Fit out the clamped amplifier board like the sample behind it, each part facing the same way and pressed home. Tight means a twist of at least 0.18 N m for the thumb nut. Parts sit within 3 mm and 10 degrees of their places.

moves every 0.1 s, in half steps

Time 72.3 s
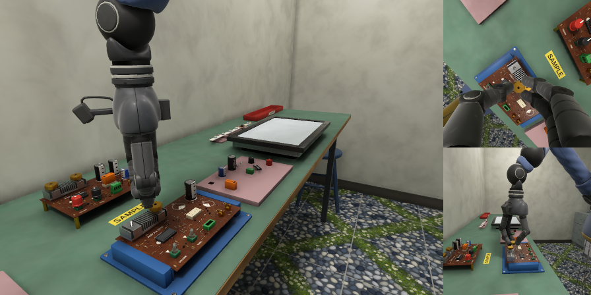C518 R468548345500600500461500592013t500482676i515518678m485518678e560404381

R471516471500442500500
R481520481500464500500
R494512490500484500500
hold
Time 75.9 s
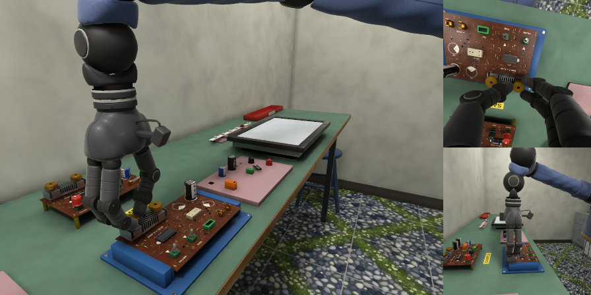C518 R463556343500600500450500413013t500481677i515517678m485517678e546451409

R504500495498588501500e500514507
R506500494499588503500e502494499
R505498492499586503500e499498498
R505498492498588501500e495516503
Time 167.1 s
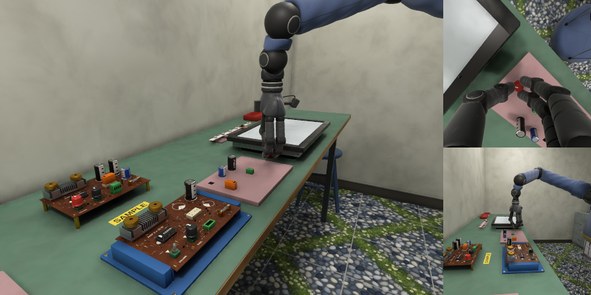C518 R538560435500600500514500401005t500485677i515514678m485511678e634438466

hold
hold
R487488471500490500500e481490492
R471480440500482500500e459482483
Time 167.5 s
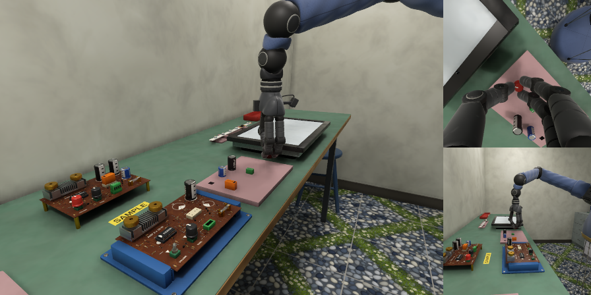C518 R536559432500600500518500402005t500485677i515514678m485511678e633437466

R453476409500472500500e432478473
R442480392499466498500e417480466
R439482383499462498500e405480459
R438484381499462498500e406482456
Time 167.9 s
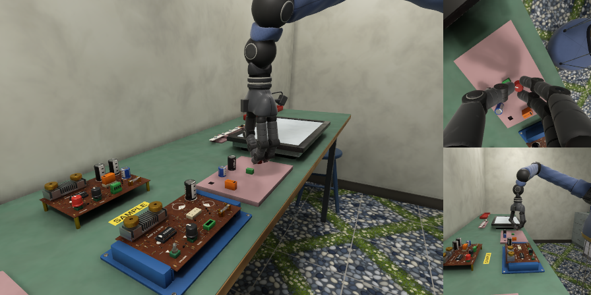C518 R525555410501600500542500409005t500485677i515514678m485511678e616432458

R438484381497462499500e405484450
R438486381497462499500i500493497m500493497e405488447
R438488381498462501500e407490442
R438490381498462501500e408490436
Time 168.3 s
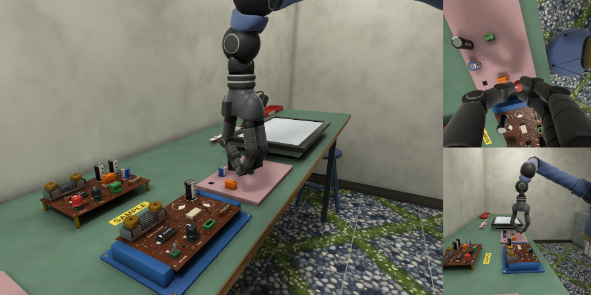C518 R511553385502600500565499424005t500485677i515514678m485511678e595428445

R440490380497462499500e409492431
R438490381497462499500e412494427
R438490381498462501500e414496423
R438492381498462501500e417498419
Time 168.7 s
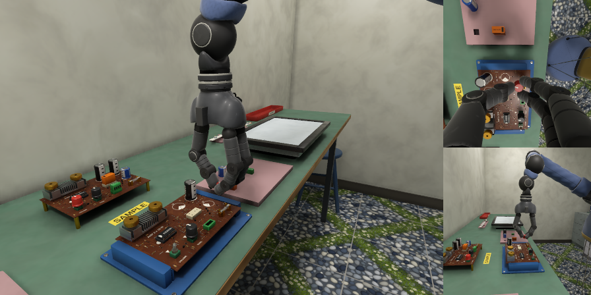C518 R498551361502600499583498445005t500485677i515514678m485511678e576425429

R438494381497464499500e420500413
R440496384497464499500e425502410
R443500390498464501500t500510496i500492497m500492497e430504411
R448502398498468501500t500508496i500493497m500493497e439506418
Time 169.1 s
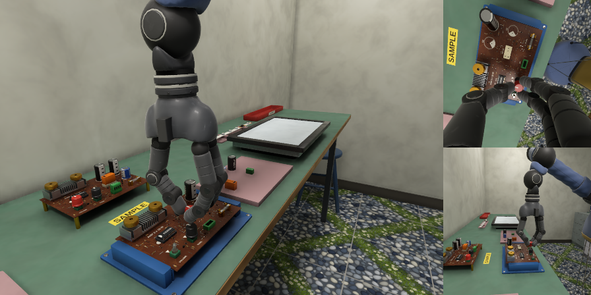C518 R486551337503600499595497468005t500485677i515514678m485511678e560424409

R463512427498478501500t500510496i500492497m500492497
R480520459498486501500i500491496m500491496
R493516485t500511495
Rt500508497i500494497m500494497
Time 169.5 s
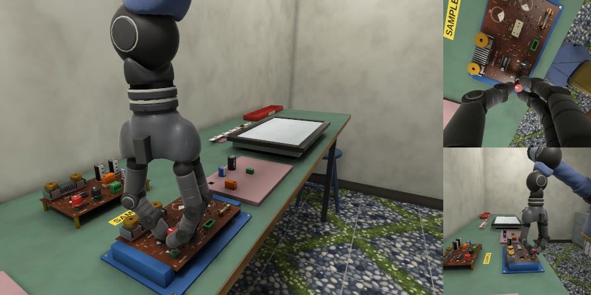C518 R482554330503600499597496477004t500485676i515513678m485511678e553427400

Ri500494498
hold
hold
hold
R502498499
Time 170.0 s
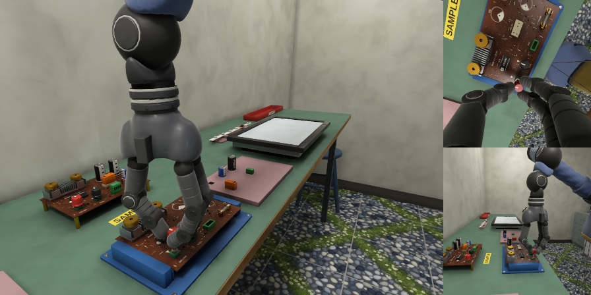C518 R482554330503600498597497477005t500485676i515514678m485511678e553427401

hold
hold
R502498499
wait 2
R501504502501502502500
R499510503501504502500
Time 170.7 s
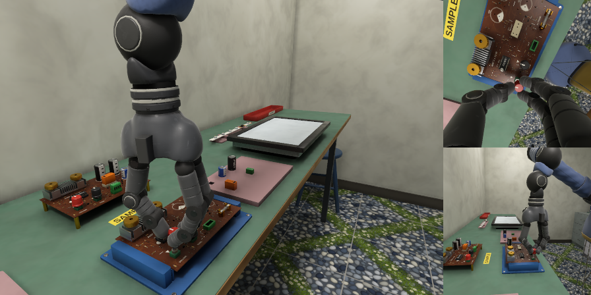C518 R482554330503600499597497476005t500485676i515514678m485511678e553427401

R499512503
R500510500
R502510499
R501512497
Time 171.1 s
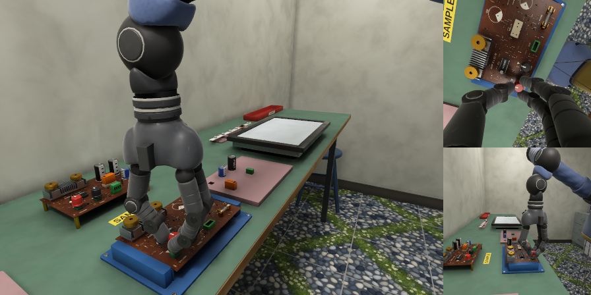C518 R482557331502600499597497475005t500485676i515514678m485511678e553429402

R501510497i500492497m500493498
Ri500493497m500494498
R502500499
hold
hold
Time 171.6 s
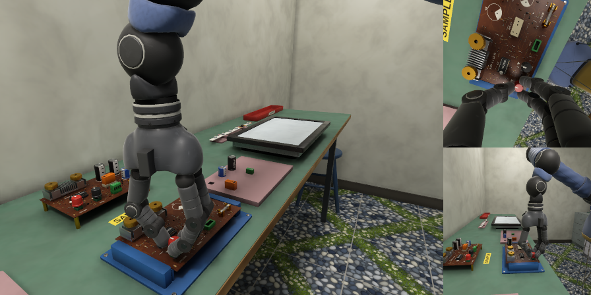C518 R482559330502600499597497475005t500485676i515513678m485511678e552430402

R502498499500504500500t500513495i500490496m500490496
R502500499500506500500t500518492i500486494m500486494
R502506499i500485494
R502512499500502500500t500520491i500484493m500484493
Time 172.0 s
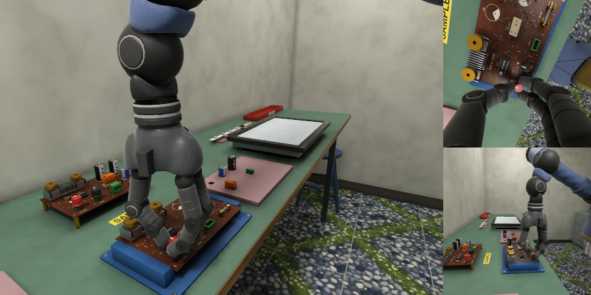C518 R482559330502600498596497472003t500485676i515513677m485510678e552430402

R502518499t500522489i500482492m500483492
R502522499t500525487i500480491m500481491
R503522498i500482492
hold
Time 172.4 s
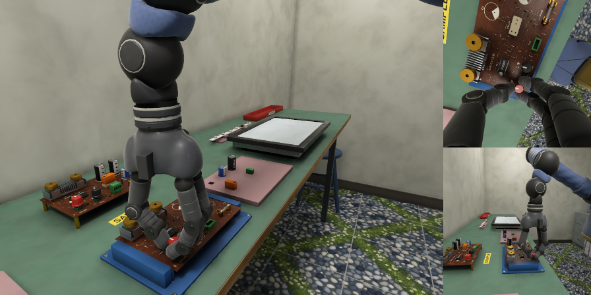C518 R482560330502600498596498472002t500486676i515512677m485510677e551431403

hold
R503512498
R503506498
R503500498
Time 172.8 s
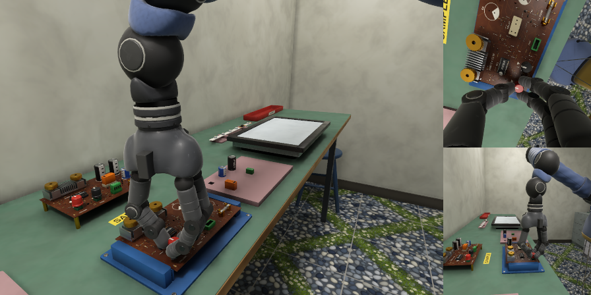C518 R482559330502600498596497472002t500486676i515512677m485510677e552431403

R503494498
R503494498
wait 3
R503498498t500519491i500486494m500486494
Rt500507497i500495498m500495498
Rt500499500i500501500m500501500
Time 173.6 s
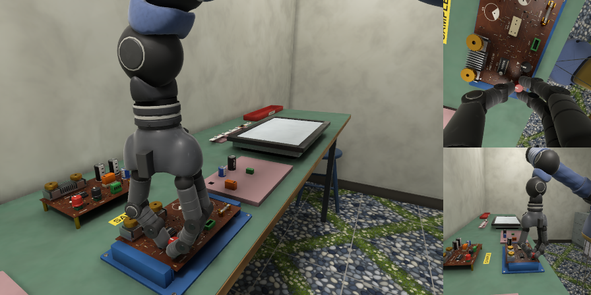C518 R482559330502600498596497472004t500485676i515512677m485510677e552431403

Rt500498500i500502500m500502500
R502498499t500498500i500503500m500503500
Rt500497500i500504500m500504500
Rt500494500i500508501m500511501
Rt500493500i500509501m500512501
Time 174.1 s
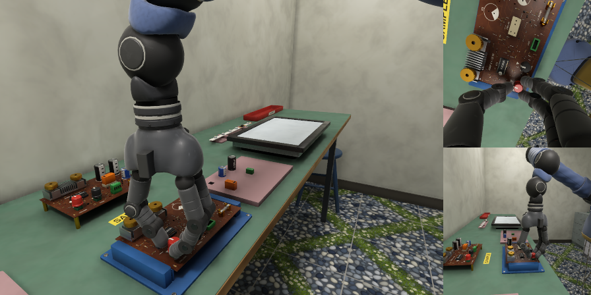C518 R482559330502600498596497472013t500480676i515517677m485515677e552431403

Rt500497500i500505500
Ri500501500m500503500
R501494497t500499500i500501500
R501472497t500505498i500496499m500494498
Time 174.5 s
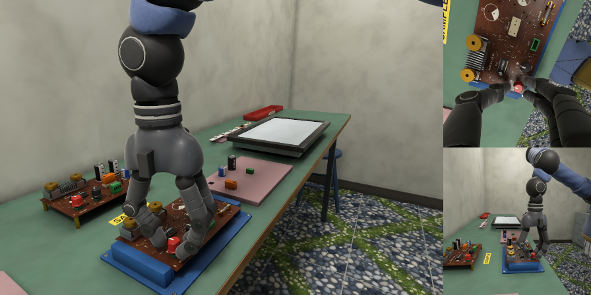C518 R482559330502600498596497472023t500476676i515522678m485523678e552430403

R503450505502498503500t500502500i500499500m500497500e522460498
R518450534503486521500t500508497i500494498m500494498e559436532
R536464564505472539500t500515494i500488496m500489496e595440581
R553478592509462550500t500502500i500498500m500498500e617456609
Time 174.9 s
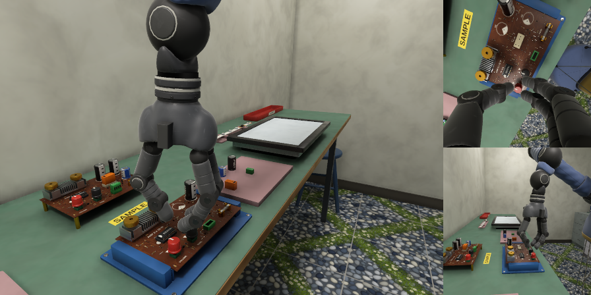C518 R485550337488599500598512481009t500485673i515516676m485516676e563419409

R560488608517456555500t500493503i500504502m500504502e626472616
R562492615524452548500e620480603
R559496614530454531500e605488586
R555498614533456513500t500498501e592492568
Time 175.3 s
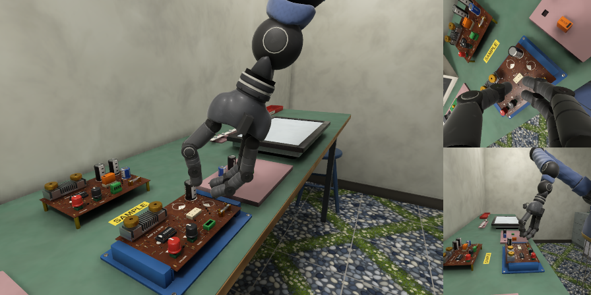C518 R496549361455589505588543517018t500479676i515519678m485519678e587414430

R554500612534458498500e586494558
R554500617534458491500e586496551
R553502615533458485500e583498546
R552502618526456473500e581500542
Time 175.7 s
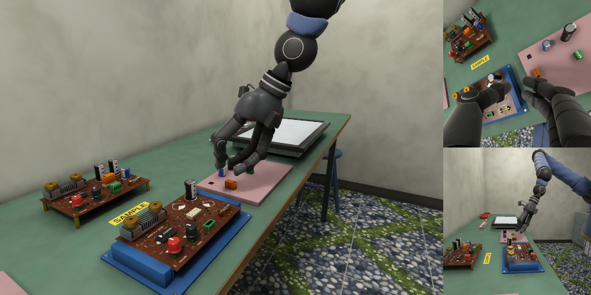C518 R507549385455589512579532553019t500478677i515520678m485520678e606413441

R549504617517456455500e565498531
R546504615505456446500e545500520
R541508606496458442500
R533508585490464452500e497520514
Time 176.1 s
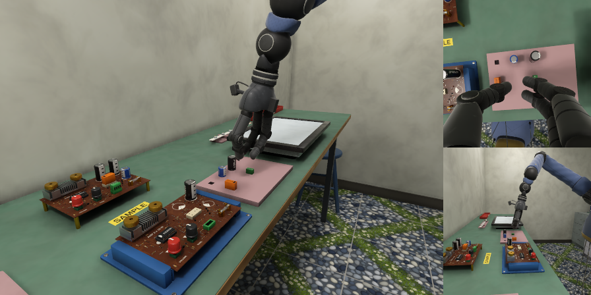C518 R518551410483598506563506578019t500478677i515520678m485520678e617412446

R523512558488474465500e486528515
R514510531492486479500e485520509
R504502511e487510501
hold
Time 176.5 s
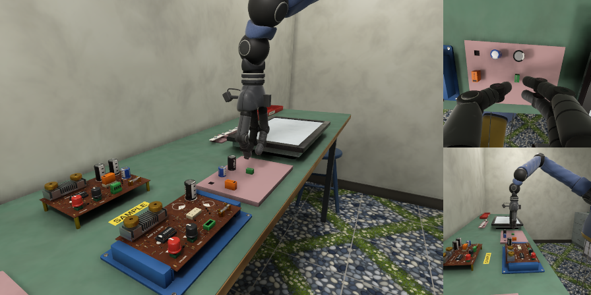C518 R522554418499600499553501585019t500478677i515520678m485520678e615416448

hold
hold
hold
hold
R498498497
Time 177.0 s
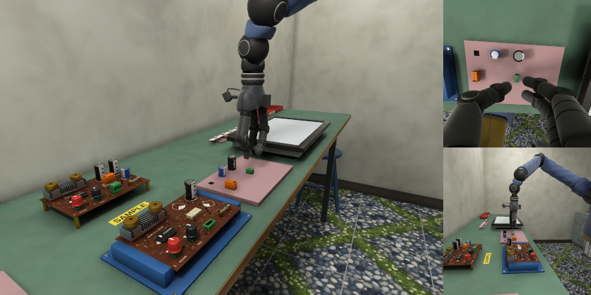C518 R522554418500600499553501585019t500478677i515520678m485520678e615416448

hold
hold
R501500497
R501512497502498499500
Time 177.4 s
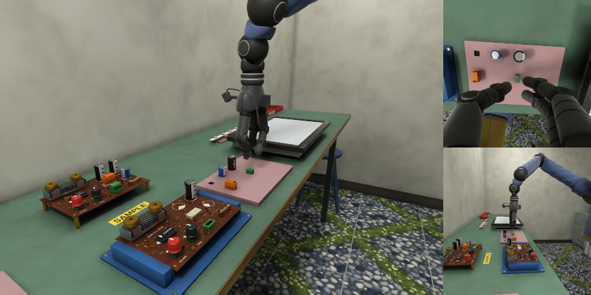C518 R522554418500600499553501585019t500478677i515520678m485520678e615416448

R501526497
R498538497e486542523
R499540498e490560534
R501538497e491552528
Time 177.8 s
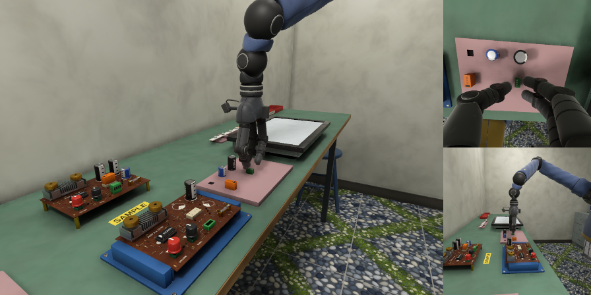C518 R521562418500600500553500585019t500478677i515520678m485520678e612423451

R501530497
R500520496
R500514496
R501506497500498500500
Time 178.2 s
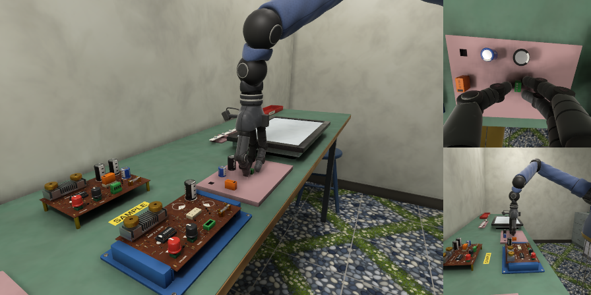C518 R521567418500600500552500585019t500478676i515520678m485520678e610427453

hold
hold
R501500497t500504500i500497500m500496500
Rt500505500i500496500
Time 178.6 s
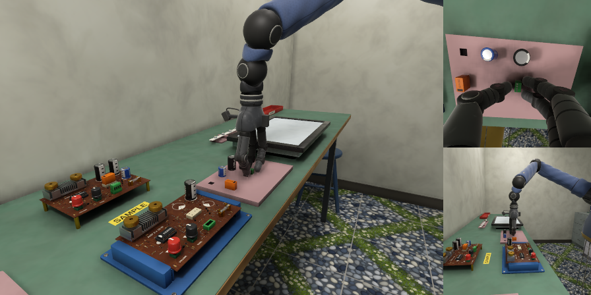C518 R521567418500600500552500586017t500479677i515519678m485518678e610428453

Ri500496500m500495500
Rt500505500i500496500m500495500
Rt500505500i500496500m500495500
Rt500500501i500495500m500500501
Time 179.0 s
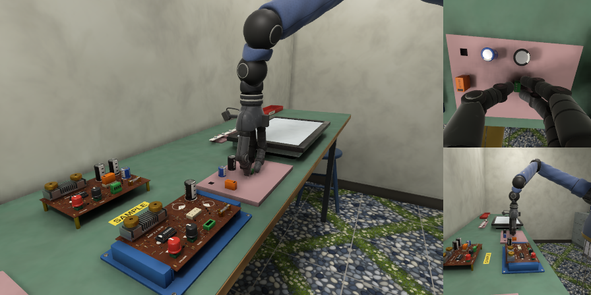C518 R521567418500600500552500586009t500483677i515515678m485515679e610428453

Rt500503498i500498499m500497499
Rt500508496i500495497m500494497
R501498497t500512495i500492496m500491496
R501490497
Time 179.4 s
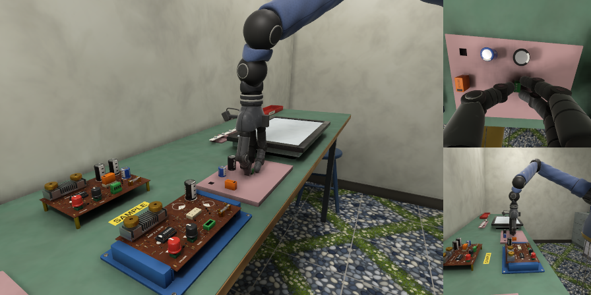C518 R522567418500600500552500586007t500485676i515514677m485514678e610428453

R501482497
R501470497
R501462497
R498456497
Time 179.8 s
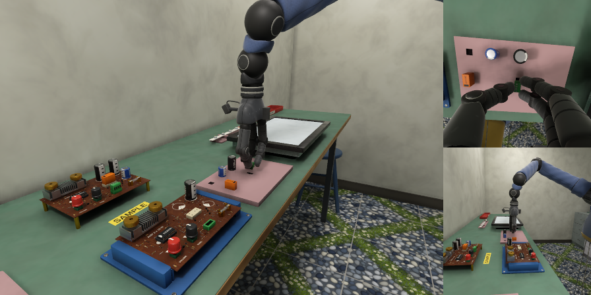C518 R522561418500600500552500586007t500485676i515514677m485514678e612425452

R499456498
R499470498
R501488497
hold
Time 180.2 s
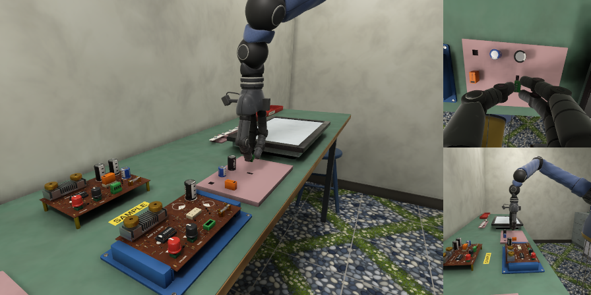C518 R522556418500600500552500586007t500485676i515514677m485514678e614422451

hold
R489486469500520500500
R477476439500540500500
R465474407500556500500e446514484
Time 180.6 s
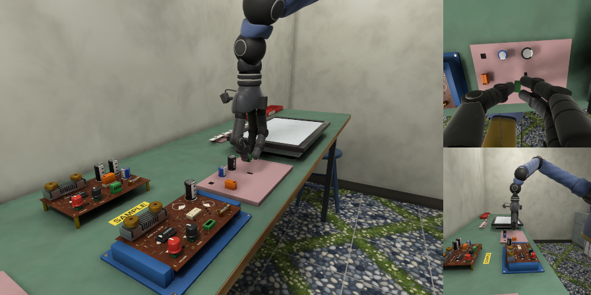C518 R519553410500600500567500575007t500485676i515515677m485514678e611422450

R458480392499568498500
R455484382499576498500
R454486381499578498500
R455490378499580498500e414518458
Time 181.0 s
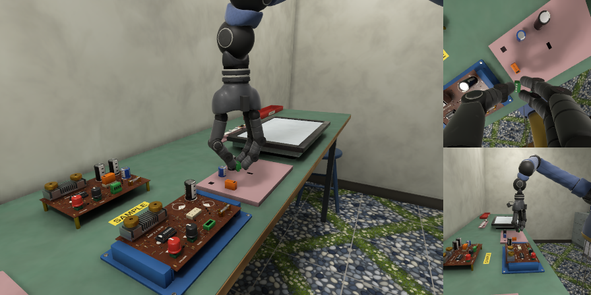C518 R509550386502600499596498530007t500485676i515514677m485514678e595425444

R453490374499582498500e413518452
R453492372501582497500e410522447
R454496373501582497500e410530444
R455504382501578497500e417534447
